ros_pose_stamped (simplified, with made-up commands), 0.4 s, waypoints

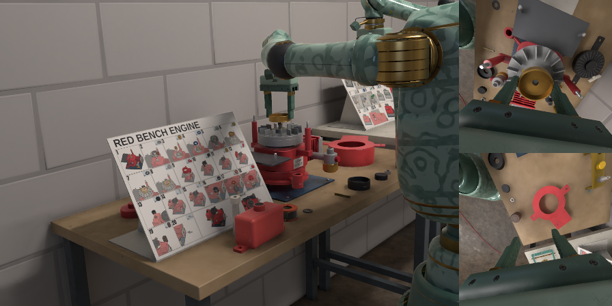R 467 -405 1111, 0 0 -100, 100 -10 0, 64. L 575 -11 991, 0 0 -100, 100 9 0, 67. Base. Camera -384 1244 1263, 66 -71 -24, -74 -68 -5
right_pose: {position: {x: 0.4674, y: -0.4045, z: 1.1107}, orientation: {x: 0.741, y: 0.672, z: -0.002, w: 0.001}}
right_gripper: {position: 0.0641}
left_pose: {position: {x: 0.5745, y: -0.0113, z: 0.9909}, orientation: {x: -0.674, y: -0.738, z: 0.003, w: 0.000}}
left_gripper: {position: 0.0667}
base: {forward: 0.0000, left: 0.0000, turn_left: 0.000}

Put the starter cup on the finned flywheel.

right_pose: {position: {x: 0.4671, y: -0.4047, z: 1.1107}, orientation: {x: 0.741, y: 0.672, z: -0.002, w: 0.001}}
left_pose: {position: {x: 0.5748, y: -0.0106, z: 0.9804}, orientation: {x: -0.674, y: -0.738, z: 0.002, w: 0.000}}
left_gripper: {position: 0.0567}
